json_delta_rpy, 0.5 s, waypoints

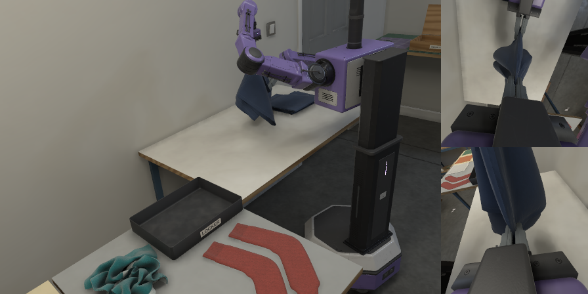R 427 194 227, -17 84 -52, 98 20 0, 9. L 404 300 422, 1 -8 -100, -98 -20 0, 5. Base. Camera -1062 1425 900, 76 -46 -46, -56 -82 -10

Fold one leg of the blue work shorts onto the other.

{"right": {"position": {"x": -4.8, "y": 25.0, "z": -16.0}, "rotation": {"roll": 6.9, "pitch": 1.3, "yaw": 0.0}, "grip": 0.05}, "left": {"position": {"x": -0.5, "y": -0.9, "z": 1.7}, "rotation": {"roll": -0.6, "pitch": -0.3, "yaw": 0.2}}, "base": {"forward": 0.1, "left": 0.0, "turn_left": 0.0}}
